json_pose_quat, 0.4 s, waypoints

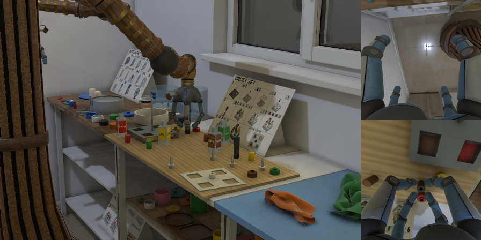R 660 -5 57, 0 0 -100, 58 81 0, 38, tips 0 -29 179, 29 0 179, 0 28 179, -28 0 179. L 111 655 309, 0 0 -100, 66 -75 0, 195, tips 0 110 179, 110 0 179, 0 -110 179, -110 0 179. Base. Camera -548 -2062 698, 48 84 -25, 87 -49 0
{"right": {"position": [0.660, -0.005, 0.057], "rotation": [0.001, 0.305, 0.952, 0.000], "gripper": 0.038, "thumb": [0.000, -0.029, 0.179], "index": [0.029, 0.000, 0.179], "middle": [0.000, 0.028, 0.179], "ring": [-0.028, 0.000, 0.179]}, "left": {"position": [0.111, 0.655, 0.309], "rotation": [0.002, -0.936, -0.352, 0.000], "gripper": 0.195, "thumb": [0.000, 0.110, 0.179], "index": [0.110, 0.000, 0.179], "middle": [0.000, -0.110, 0.179], "ring": [-0.110, 0.000, 0.179]}, "base": [0.000, 0.000, 0.000]}

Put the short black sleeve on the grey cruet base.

{"right": {"position": [0.660, -0.004, 0.051], "rotation": [0.000, 0.303, 0.953, -0.001], "gripper": 0.037, "thumb": [0.000, -0.028, 0.179], "index": [0.027, 0.000, 0.179], "middle": [0.000, 0.027, 0.179], "ring": [-0.027, 0.000, 0.179]}}
